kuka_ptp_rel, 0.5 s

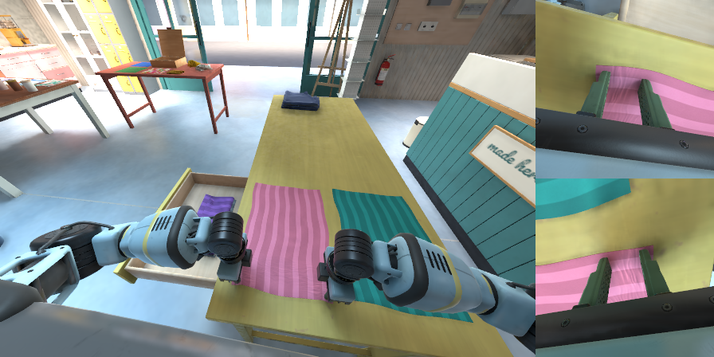R joints 74 37 -80 122 58 -93 -11, 351 -129 814, 0 0 -100, -100 -2 0, 36. L joints 73 37 -78 121 57 -94 -9, 356 127 814, 0 -1 -100, 100 2 0, 36. Torso joints 449. Base. Head 9 43. Camera 170 12 1368, 72 11 -68, 15 -99 0

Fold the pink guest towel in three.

R: PTP_REL {A1 -0.02, A2 0.19, A3 -0.02, A4 0.18, A5 -0.23, A6 0.07, A7 -0.05}
R: GRIP(28.6)
L: PTP_REL {A1 -0.06, A2 -0.05, A3 0.05, A4 0.00, A5 -0.12, A6 -0.09, A7 0.47}
L: GRIP(26.0)
